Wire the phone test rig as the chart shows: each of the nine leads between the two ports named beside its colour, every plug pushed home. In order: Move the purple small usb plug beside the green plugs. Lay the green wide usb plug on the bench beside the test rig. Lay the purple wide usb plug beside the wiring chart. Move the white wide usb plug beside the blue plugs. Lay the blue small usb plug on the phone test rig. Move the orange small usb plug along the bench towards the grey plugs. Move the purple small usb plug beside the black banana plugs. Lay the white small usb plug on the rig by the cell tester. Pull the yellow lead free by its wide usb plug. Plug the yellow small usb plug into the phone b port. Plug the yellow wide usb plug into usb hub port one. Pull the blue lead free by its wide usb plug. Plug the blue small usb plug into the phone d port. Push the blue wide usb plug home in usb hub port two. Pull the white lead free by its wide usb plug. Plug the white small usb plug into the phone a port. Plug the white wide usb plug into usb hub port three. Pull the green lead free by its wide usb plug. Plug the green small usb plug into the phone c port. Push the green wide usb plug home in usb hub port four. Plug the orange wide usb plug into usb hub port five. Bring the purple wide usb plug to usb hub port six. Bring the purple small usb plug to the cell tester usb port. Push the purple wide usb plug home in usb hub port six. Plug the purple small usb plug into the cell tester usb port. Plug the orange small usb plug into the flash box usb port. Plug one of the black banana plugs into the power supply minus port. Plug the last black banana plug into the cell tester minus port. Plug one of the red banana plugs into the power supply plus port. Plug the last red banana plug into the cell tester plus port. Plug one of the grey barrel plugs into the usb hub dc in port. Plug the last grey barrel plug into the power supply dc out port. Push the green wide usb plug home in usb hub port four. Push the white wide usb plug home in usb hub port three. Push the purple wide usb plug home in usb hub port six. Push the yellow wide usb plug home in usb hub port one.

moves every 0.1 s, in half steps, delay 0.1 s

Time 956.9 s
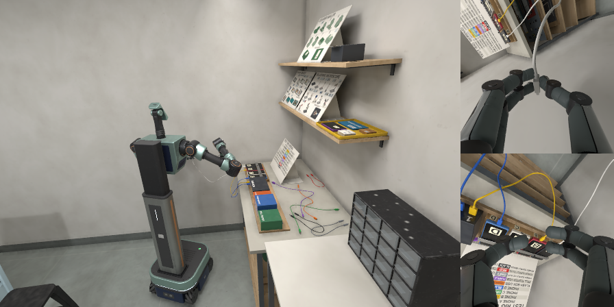C521 R482703718531592524437502578021t500480630i512519631m488518630e491675635 L394706784586550513449576540002t500510646i512490647m488491647e322714710

B497496493
R499498498 L499498498 B492488481
B487480466
B481471452
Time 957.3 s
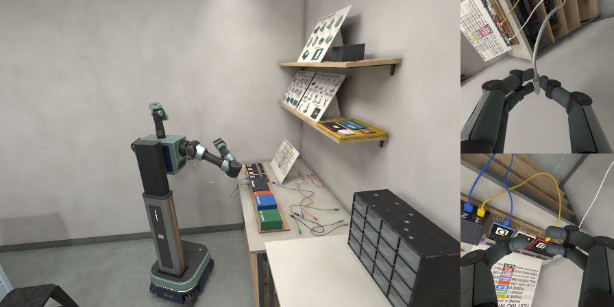C521 R486702712533592522440502580021t500480630i512519631m488518630e492675630 L400706781586550510451577542002t500510646i512490647m488491647e325714709

B477465442
B472460434
B470458428
B469456425
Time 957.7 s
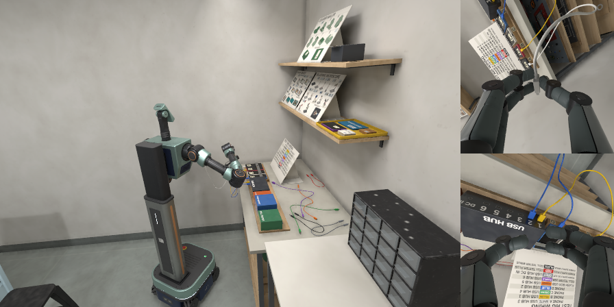C521 R505703673536592516455502589021t500480630i512519631m488518630e496675595 L433706756586550495459576550002t500510646i512490647m488491647e344714700

B468455422
B470458426
B472461432
B475464439
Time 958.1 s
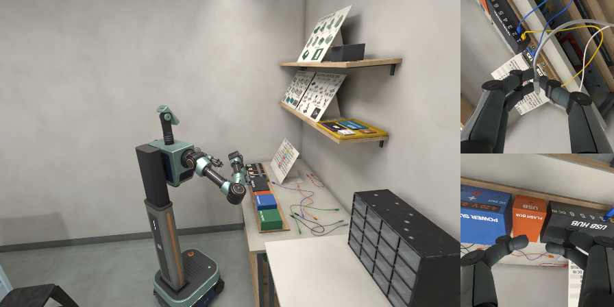C521 R518703622538592508475502597021t500480630i512519631m488518630e493675548 L466706718583550476471576558002t500509646i512490647m488491647e367714684

B481471452
B486478463
B491486476
B496495490
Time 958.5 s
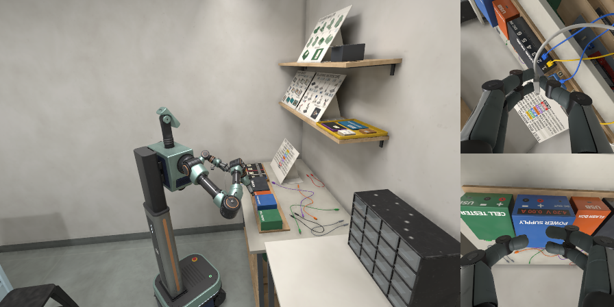C521 R521703589539592503488501599021t500480630i512519631m488518630e484676517 L482706692579550465479576561002t500509646i512490647m488491647e380714670

hold
hold
hold
hold
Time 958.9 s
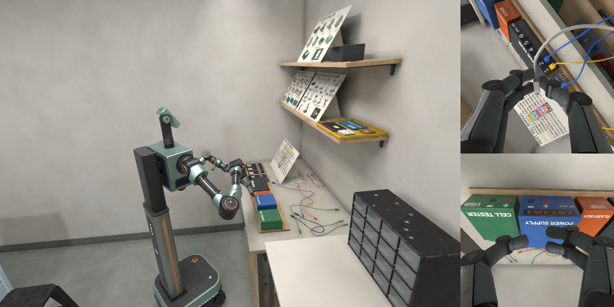C521 R520702589539592502489502599021t500480630i512519631m488518630e482676514 L482706692579550464479577561002t500509646i512490647m488491647e381714669

hold
hold
hold
hold
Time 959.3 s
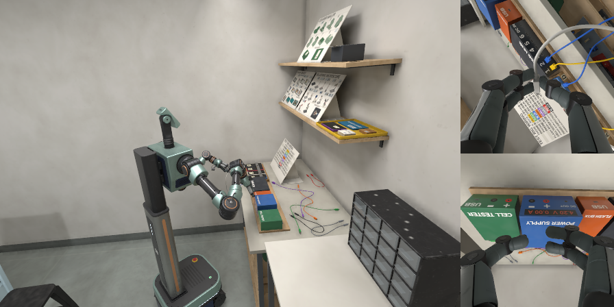C521 R520703588539592503489502599021t500480630i512519631m488518630e483676513 L482706691579550464479576561002t500509646i512490647m488491647e382714668

hold
hold
hold
hold
